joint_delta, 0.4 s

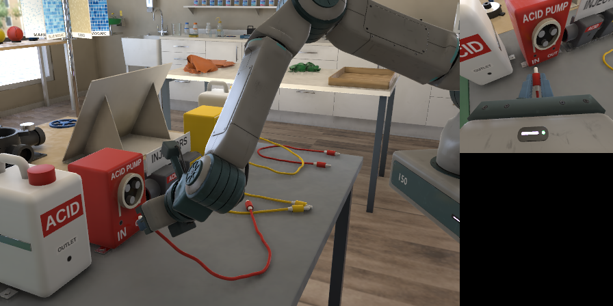R joints 8 63 35 90 76 -73 136, 705 8 92, 47 -66 -59, -81 -59 0, 16. Torso joints 588. Base. Camera 662 727 472, -14 -93 -33, -99 14 0

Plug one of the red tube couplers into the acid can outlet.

R479527523438466612378485 B500500500
